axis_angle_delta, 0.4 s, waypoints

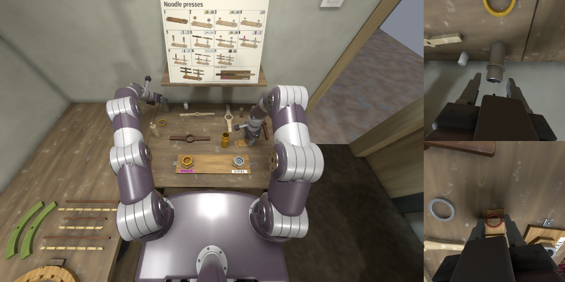R 486 -214 31, -1 0 -100, -95 -32 1, 45. L 730 320 122, 61 -22 -76, 33 94 -1, 58. Base. Head 0 57. Camera 14 0 747, 54 0 -84, 0 -100 0

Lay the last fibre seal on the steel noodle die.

right position: -0.1 -0.1 -0.7; rotation: -0.22 -0.98 -0.02 0.1
left position: 1.2 -0.4 -1.5; rotation: -0.21 -0.95 0.23 0.1
base: 0.0 0.0 0.0
head: -0.1 0.0
